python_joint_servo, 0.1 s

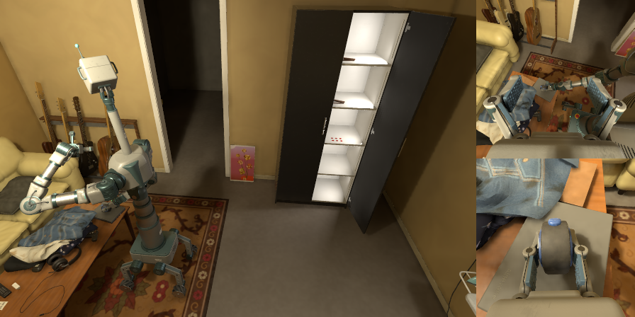R joints 3 12 -20 64 -61 -5 -103, 494 -209 66, 84 13 -53, 15 -99 0, 31. L joints 91 32 -38 136 -86 77 32, 303 -16 798, 24 -82 -52, -97 -25 -4, 96. Torso joints 323. Base. Camera -805 1232 1660, 9 -82 -57, -99 -10 0
right.servo_j([0.047, 0.210, -0.354, 1.120, -1.060, -0.091, -1.804])
right.gripper.move(0.031)
left.servo_j([1.592, 0.551, -0.658, 2.368, -1.500, 1.349, 0.553])
left.gripper.move(0.096)
torso.move(0.323)
base.move(0.000, 0.000, 0.000)

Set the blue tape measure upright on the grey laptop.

right.servo_j([0.043, 0.165, -0.285, 1.090, -1.121, -0.047, -1.813])
right.gripper.move(0.000)
left.servo_j([1.592, 0.552, -0.658, 2.369, -1.500, 1.349, 0.554])
